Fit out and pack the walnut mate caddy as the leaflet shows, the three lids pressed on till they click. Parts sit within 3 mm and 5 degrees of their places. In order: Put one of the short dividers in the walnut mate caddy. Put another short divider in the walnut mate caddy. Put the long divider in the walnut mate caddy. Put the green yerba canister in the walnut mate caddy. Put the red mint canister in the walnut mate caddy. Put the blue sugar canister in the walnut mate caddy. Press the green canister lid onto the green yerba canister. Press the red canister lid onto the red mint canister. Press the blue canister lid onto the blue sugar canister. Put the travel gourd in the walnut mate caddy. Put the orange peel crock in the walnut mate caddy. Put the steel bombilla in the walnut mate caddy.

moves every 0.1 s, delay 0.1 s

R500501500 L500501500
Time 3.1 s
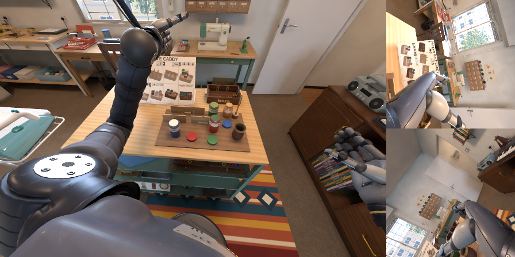C549 R587569298446486583583505555096t515488623i521606624m504606625r487607622l472604602e572630188 L480526385565483574563458435096t515512623i521394624m504394625r487393622l472396602e426594334 E528550

hold
Ri501500500r500489501l500498501
Ri502500500m501500500r500458494l502476507
Rm502500500r502436467l506446496
Rm502500500r503447447l507438468
Ri501500500r502475452l504460454
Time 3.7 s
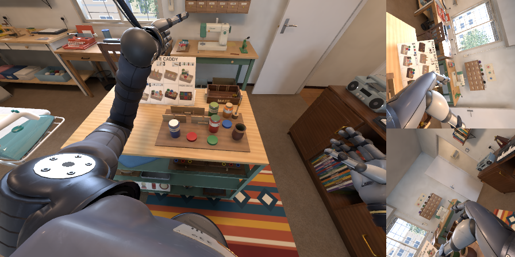C549 R587569298446486583583505555096t515488623i523605624m505606625r488565615l474579609e572630188 L480526385565483574563458435096t515512623i521394624m504394625r487393622l472396602e426594334 E528550

hold
Rl501500485
Rt500501500i500499500m500499500r500500498l501500494
Rt500509501i500488501m500491500l501500496
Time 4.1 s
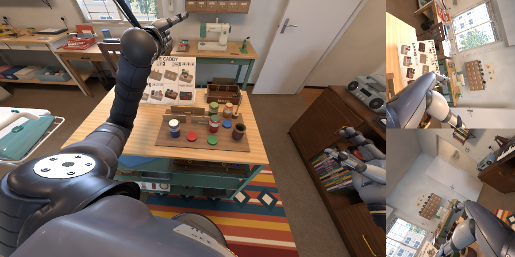C549 R587569298446486583583505555096t515488623i524605624m506606625r490540567l478539563e572630188 L480526385565483574563458435096t515512623i521394624m504394625r487393622l472396602e426594334 E528550

Rt500511501i500485501m500488500
Rt500515501i500486500m500488500
Rt500512500i500489500m500488500
Rt500513500i500488500m500488500
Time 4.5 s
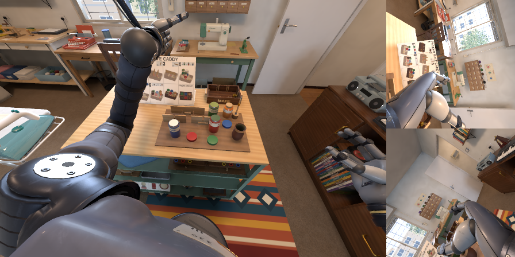C549 R587569298446486583583505555079t515499624i524591625m506595625r490540567l479539560e572630188 L480526385565483574563458435096t515512623i521394624m504394625r487393622l472396602e426594334 E528550

Rt500514500i500487500m500488500
Rt500513500i500488500m500488500
Rt500511500i500488500m500488500
Rt500509500i500488500m500488500
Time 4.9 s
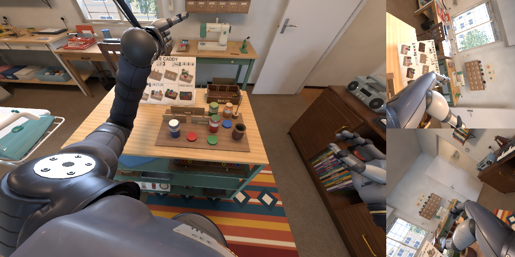C549 R587569298446486583583505555048t515515624i524576625m506581625r490540567l479539560e572630188 L480526385565483574563458435096t515512623i521394624m504394625r487393622l472396602e426594334 E528550

Rt500509500i500495500m500488500
Rt500509500i500495500m500495500
Rt500503500m500495500
Rt500503500
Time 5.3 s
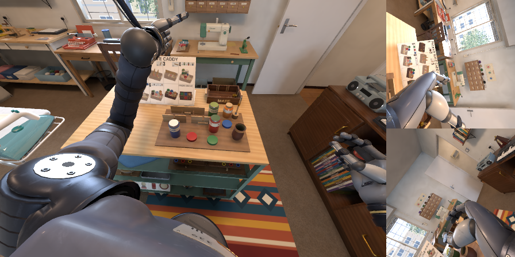C549 R587569298446486583583505555028t515525624i524567625m506568626r490540567l479539560e572630188 L480526385565483574563458435096t515512623i521394624m504394625r487393622l472396602e426594334 E528550

Rt500506499i500496499m500495499r500500499l500500499
R500501499t500501500i500499500m500499500l501500500
R500496499t500501500i500501500l501500500e502495501 L500496500e501493501
R500488500e502487501 L500488500e501485501
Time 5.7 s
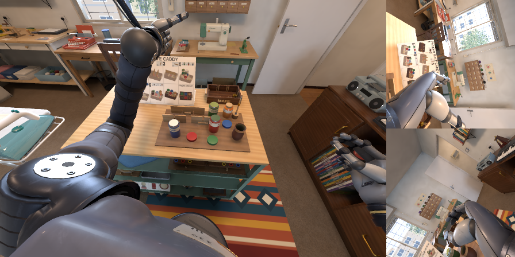C549 R587569298446486583583505555017t515531624i524562625m506563625r490540566l479539559e572630188 L480526385565483574563458435096t515512623i521394624m504394625r487393622l472396602e426594334 E528550

R500481500i500501500e502481503 L500480499e502478502
R500477500e504479505 L500476499e503474504
R500476499e504480505 L500476500e503474504
R500478500e503480504 L500479500e502476503
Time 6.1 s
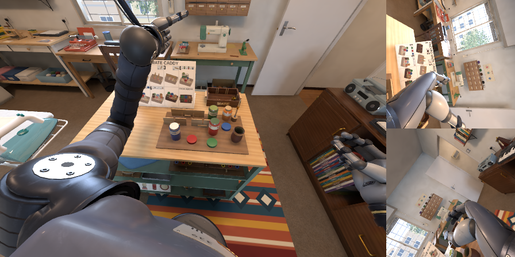C549 R587568298446486583583505555020t515530624i524564625m506564625r490540566l479539559e573629189 L480526385565483574563458435096t515512623i521394624m504394625r487393622l472396602e426592334 E528550

R500481500e501480502 L500482500e501478501
R500482500e501480501 L499482500e500479501
R500484500e500480500 L499483500e500480500
R500489500e498481497 L500489500e498484498
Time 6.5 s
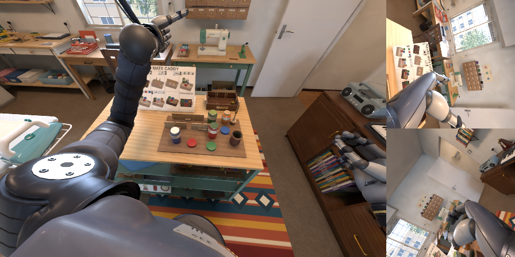C549 R587567298446486583583505555020t515530624i524564625m506564625r490540566l479539559e573630189 L480525385565483574563458435096t515512623i521394624m504394625r487393622l472396602e427593334 E528550

hold
hold
L500501500
hold
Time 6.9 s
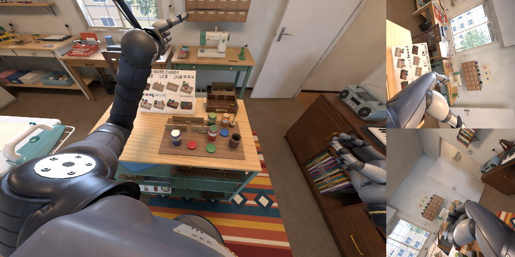C549 R587569298446486583583505555020t515530624i524564625m506564625r490540566l479539559e572630188 L480527385565483574563458435096t515512623i521394624m504394625r487393622l472396602e426595334 E528550

hold
B500500498
B500500488
B500500472
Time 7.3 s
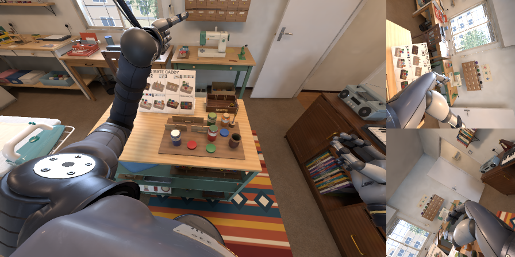C549 R587569298446486583583505555020t515530624i524564625m506564625r490540566l479539559e572630188 L480526385565483574563458435096t515512623i521394624m504394625r487393622l472396602e426594334 E528550

R501501499 L502501500 B500500455
R502502498 B500500443
R502502498 L503500499 B500500436
B500500434
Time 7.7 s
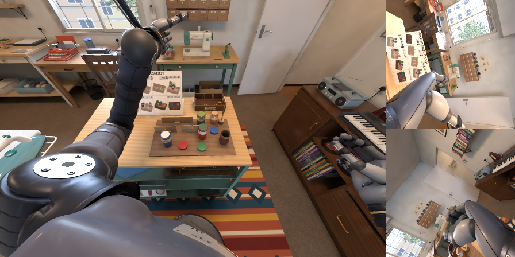C549 R587569298446486583583505555020t515530624i524564625m506564625r490540566l479539559e572630188 L480527385565483574563458435096t515512623i521394624m504394625r487393622l472396602e426594333 E528550

B500500438
L499501500 B500500448
B500500462
L498501500 B500500478
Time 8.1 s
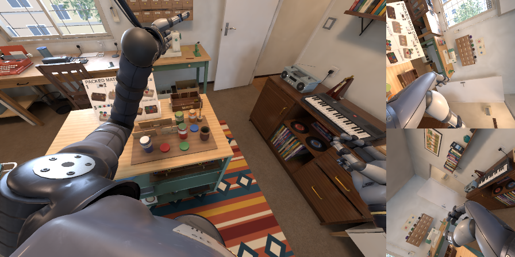C549 R587569298446486583583505555020t515530624i524564625m506564625r490540566l479539559e572629188 L480526385565483574563458435096t515512623i521394624m504394625r487393622l472396602e426594334 E528550

B500500494
R498500501 L497501500 B501500506
B501500514
B502500521
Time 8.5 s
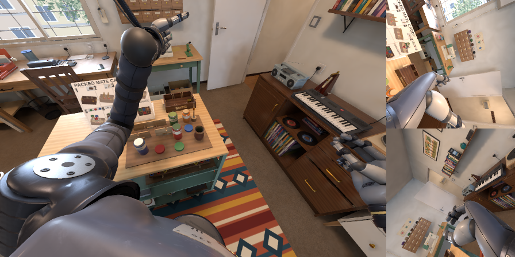C549 R587569298446486583583505555020t515530624i524564625m506564625r490540566l479539559e572630188 L480526385565483574563458435096t515512623i521394624m504394625r487393622l472396602e426594334 E528550

B503500527
R500502501 L499501500 B504500533
B504500539
R499501501 B505500545
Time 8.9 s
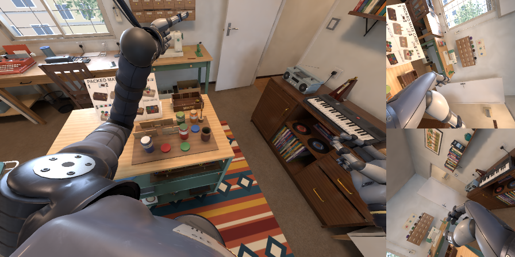C549 R587569298446486583583505555020t515530624i524564625m506564625r490540566l479539559e572630188 L480526385565483574563458435096t515512623i521394624m504394625r487393622l472396602e426594334 E528550

L499502500 B506500551
L499502500 B506500556
B506500561
B507500565
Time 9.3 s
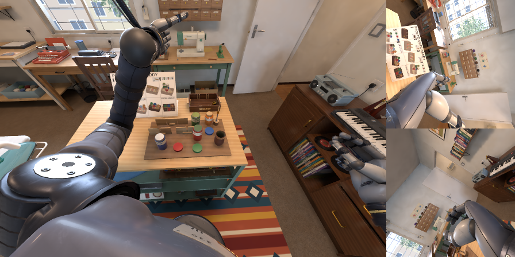C549 R587569298446486583583505555020t515530624i524564625m506564625r490540566l479539559e573630191 L479526385565483574563458435096t515512623i521394624m504394625r487393622l472396602e423595332 E528550

B508501569
L499501500 B508501573
B508501576
R499501500 L499501500 B509501579
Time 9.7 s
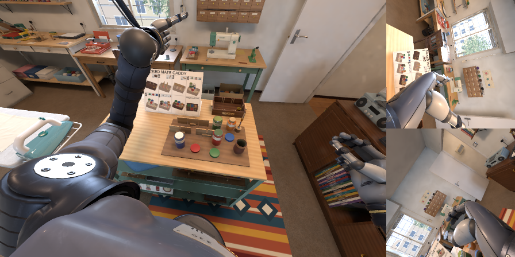C549 R587569298446486583583505555020t515530624i524564625m506564625r490540566l479539559e572630188 L479526385565483574563458435096t515512623i521394624m504394625r487393622l472396602e425595333 E528550

B509501581
B509501582
B509501582
B509501583
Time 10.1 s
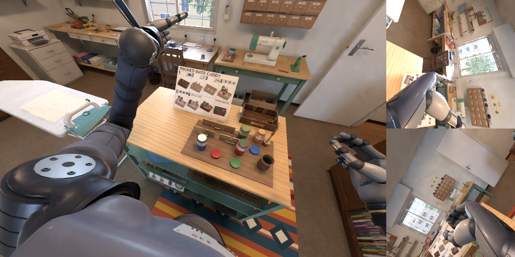C549 R587569299446486583583505555020t515530624i524564625m506564625r490540566l479539559e572630189 L479526385565483574563458435096t515512623i521394624m504394625r487393622l472396602e425595333 E528550

B509501583
B509501582
B509501581
B508501579
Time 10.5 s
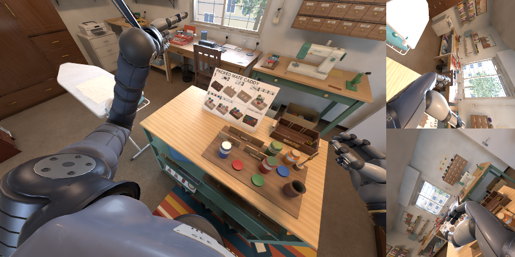C549 R587569299446486583583505555020t515530624i524564625m506564625r490540566l479539559e572630189 L479526385565483574563458435096t515512623i521394624m504394625r487393622l472396602e425595333 E528550

B508501576
B508501573
B508501570
B507501566
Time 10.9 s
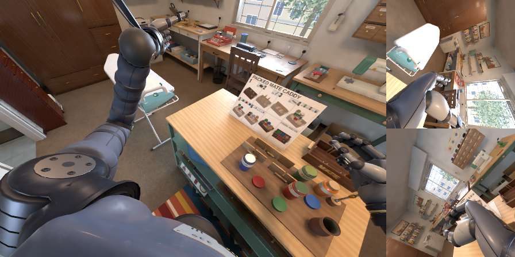C549 R587569299446486583583505555020t515530624i524564625m506564625r490540566l479539559e573630191 L479526385565483574563458435096t515512623i521394624m504394625r487393622l472396602e423595332 E528550

B507501561
B506501556
B505501551
R501501499 L501501499 B505501545
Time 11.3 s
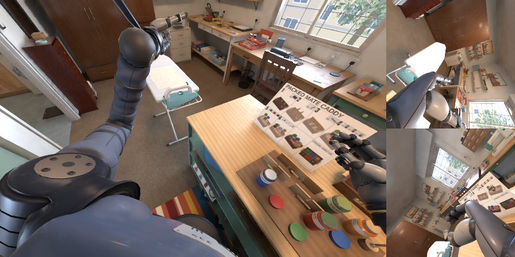C549 R587569299446486583583505555020t515530624i524564625m506564625r490540566l479539559e572630188 L479526385565483574563458435096t515512623i521394624m504394625r487393622l472396602e425595333 E528550

B504501539
L501501500 B503501533
B503501528
R500501498 B502501521
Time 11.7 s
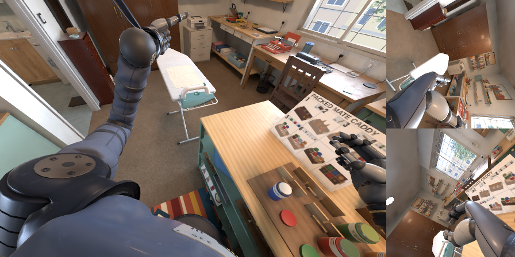C549 R587569298446486583583505555020t515530624i524564625m506564625r490540566l479539559e572630188 L479526385565483574563458435096t515512623i521394624m504394625r487393622l472396602e426595333 E528550

L501501500 B501501514
hold
R501501499
L501501500
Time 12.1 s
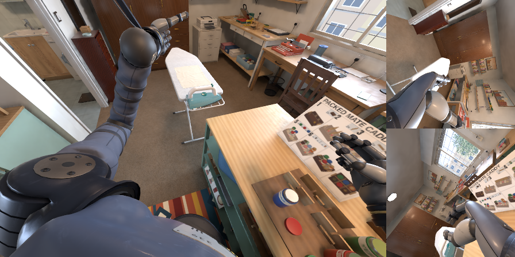C549 R587569298446486583583505555020t515530624i524564625m506564625r490540566l479539559e572630188 L480526385565483574563458435096t515512623i521394624m504394625r487393622l472396602e426595333 E528550

hold
hold
B500500500
E492500
E473499
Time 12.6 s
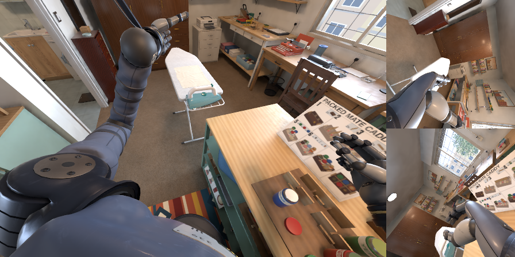C549 R587569298446486583583505555020t515530624i524564625m506564625r490540566l479539559e572630188 L480526385565483574563458435096t515512623i521394624m504394625r487393622l472396602e426595334 E528550

E444498
E412498
E384497
E362496
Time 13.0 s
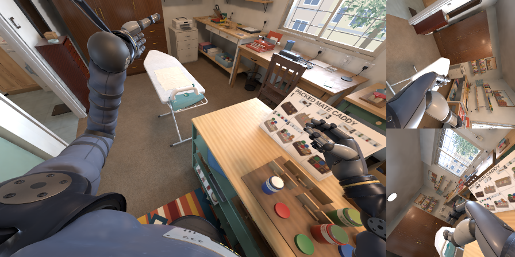C549 R572569315430486570571505571020t515530624i524564625m506564625r490540566l479539559e580630204 L450526379549483585575458448096t515512623i521394624m504394625r487393622l472396602e408595318 E516549

E348496
E343496
E348496
E361496
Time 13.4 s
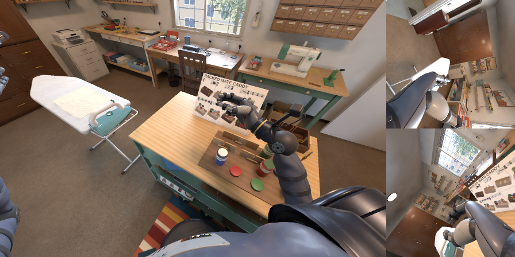C548 R519569343404486524524505597020t515530624i524564625m506564625r490540566l479539559e583630253 L381527334498483598591458495096t515512623i521394624m504394625r487393622l472396602e377595260 E485549

E383497
E412497
E446498
hold
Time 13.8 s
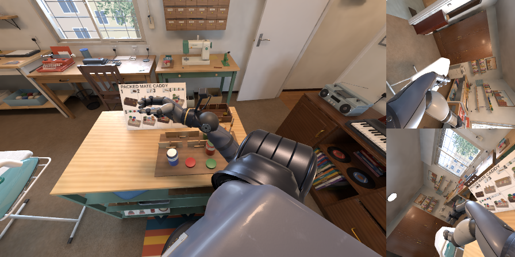C547 R454569338407486466465505594020t515530624i524564625m506564625r490540566l479539559e557630298 L345527254443483580578458546096t515512623i521394624m504394625r487393622l472396602e382595189 E451548

hold
hold
hold
hold
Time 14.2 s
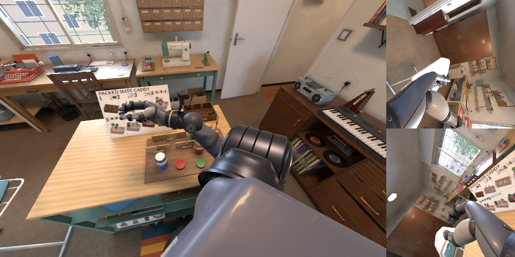C547 R440569331412486454453505588020t515530624i524564625m506564625r490540566l479539559e548630306 L343527233433483572571458556096t515512623i521394624m504394625r487393622l472396602e389595174 E443547

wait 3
R500499499497499502500
R500495499494498504500e499500503
R500492498491497506500e500499505
R501490498487496508500e500499504
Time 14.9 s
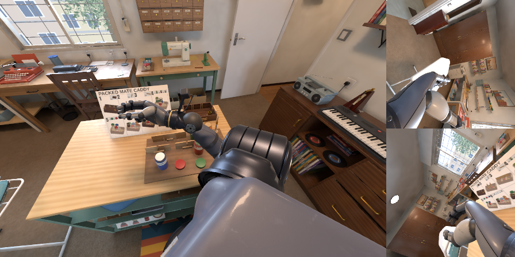C547 R440567331414480453451508587020t515530624i524564625m506564625r490540566l479539559e548630306 L343527233433483572571458556096t515512623i521394624m504394625r487393622l472396602e389595174 E443547

R502487499483494511500e499499504
R502484500480493513500e499499505
R503482501477491514500e499498505
R505482503473490515500e499498505
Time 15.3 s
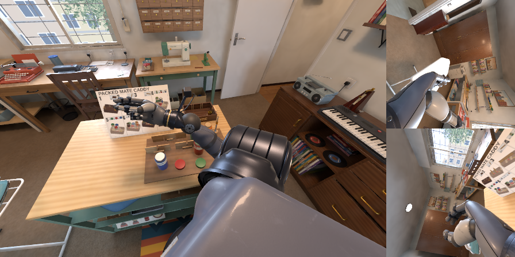C547 R441559330424453455440522577020t515530624i524564625m506564625r490540566l479539559e548630307 L343527233433483572571458556096t515512623i521394624m504394625r487393622l472396602e389595174 E443547

R507482507469489517500e500499505
R509483511466487518500e500499505
R510485516463485519500e499498506
R511489520460484520500e500498506
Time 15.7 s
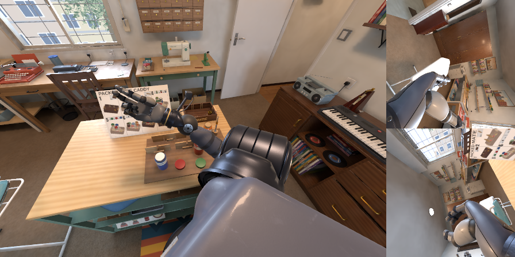C547 R445550335448418475421535550020t515530624i524564625m506564625r490540566l479539559e549629309 L343527233433483572571458556096t515512623i521394624m504394625r487393622l472396602e389595174 E443547

R511494526458483521500e499498505
R511500531455482523500e499498505
R511507535453482524500e500498506
R510516537452482524500e501497506
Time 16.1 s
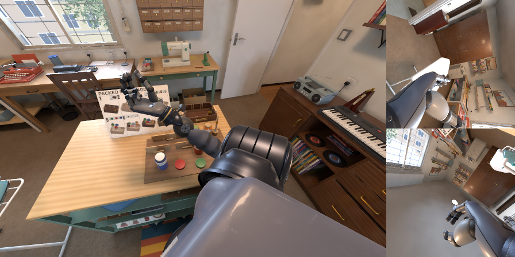C547 R451546349479406527403523505020t515530624i524564625m506564625r490540566l479539559e549628312 L343527233433483572571458556096t515512623i521394624m504394625r487393622l472396602e389595174 E443547

R508526539451482525500e501497505
R507534538450484527500e502496507
R505541536450486528500e502495508
R504548533450488529500e502495509
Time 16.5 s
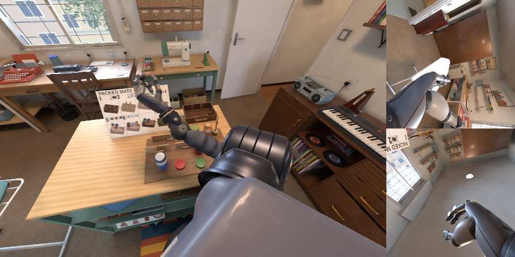C547 R455559368496445583406475478020t515530624i524564625m506564625r490540566l479539559e550626314 L343527233433483572571458556096t515512623i521394624m504394625r487393622l472396602e389595174 E443547

R504554528451492529500e502495509
R504559522452496529500e501495509
R504561517453499529500e501495509
R506562511455503528500e501496509
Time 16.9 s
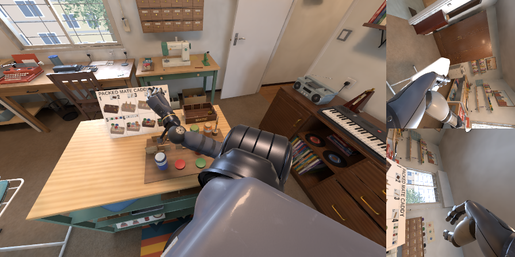C547 R457582379496505600426433500020t515530624i524564625m506564625r490540566l479539559e551625317 L343527233433483572571458556096t515512623i521394624m504394625r487393622l472396602e389595174 E443547

R507560505458507525500e499496509
R500550500462507521500e493497511
R490538496465505518500e485499512
R483530492467504515500e480501512
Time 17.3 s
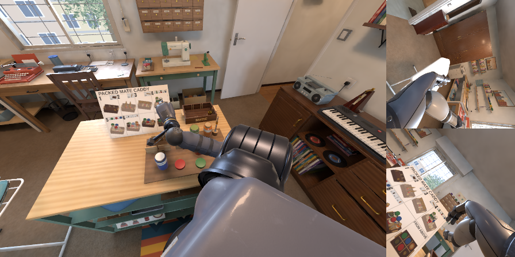C547 R457611381487566575460428557020t515530624i524564625m506564625r490540566l479539559e551623321 L343527233433483572571458556096t515512623i521394624m504394625r487393622l472396602e389595174 E443547

R481526487470503513500e480501511
R482523484472502511500e482500510
R484519483474502509500e483499509
R485515482476502507500e484498509
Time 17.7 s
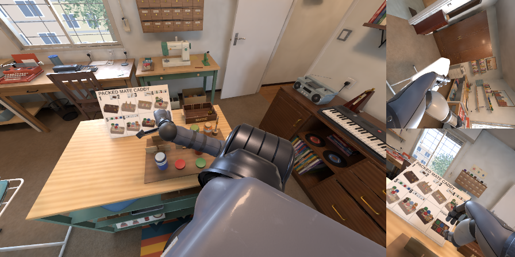C547 R449623374475588540475454585020t515530624i524564625m506564625r490540566l479539559e544623325 L343527233433483572571458556096t515512623i521394624m504394625r487393622l472396602e389595174 E443547

R486512481478501505500e485498508
R488510481480501504500e487498508
R490508483483501503500e489498507
R492506485486501502500e490499506
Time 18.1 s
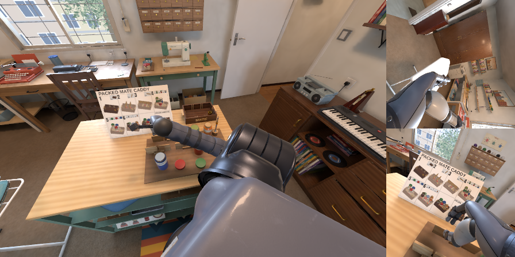C547 R443629365469594511479482596020t515530624i524564625m506564625r490540566l479539559e537623328 L343527233433483572571458556096t515512623i521394624m504394625r487393622l472396602e389595174 E443547

R494504487488501502500e491499505
R496504489491501501500e493499504
R497502493494500500500e495498503
R498502495496500500500e496498502
